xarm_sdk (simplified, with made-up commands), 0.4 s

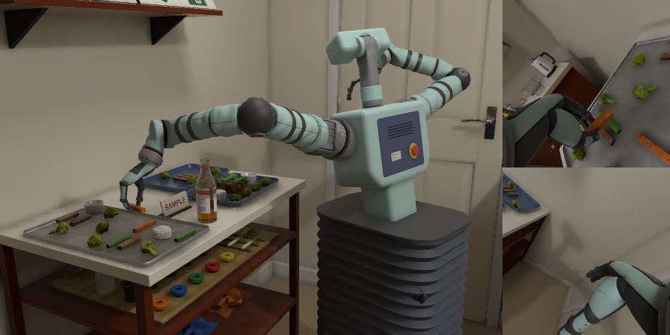R 354 -340 277, 0 0 -100, 100 0 0, 81, tips 13 -10 103, 18 89 104, 3 90 105. L 300 709 99, 0 1 -100, 11 -99 -1, 10, tips 13 -28 105, 20 -49 106, 6 -50 105. Base. Camera -819 1306 508, 72 -65 -25, -67 -74 -2
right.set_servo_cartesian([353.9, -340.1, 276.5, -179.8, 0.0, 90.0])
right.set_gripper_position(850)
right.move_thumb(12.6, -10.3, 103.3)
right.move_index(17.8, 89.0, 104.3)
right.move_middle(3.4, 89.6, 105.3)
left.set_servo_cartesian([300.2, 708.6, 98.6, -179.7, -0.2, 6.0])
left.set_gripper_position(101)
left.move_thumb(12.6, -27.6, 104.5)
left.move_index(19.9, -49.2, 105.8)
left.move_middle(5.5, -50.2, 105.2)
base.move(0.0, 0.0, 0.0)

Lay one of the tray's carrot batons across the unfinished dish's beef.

right.set_servo_cartesian([354.3, -339.8, 277.0, -179.9, 0.0, 90.0])
left.set_servo_cartesian([380.9, 613.5, 101.5, -180.4, -0.2, -12.9])
left.set_gripper_position(0)
left.move_thumb(13.1, -32.7, 103.5)
left.move_index(19.7, -45.9, 104.8)
left.move_middle(5.5, -47.2, 104.2)
base.move(0.1, -0.1, 0.0)
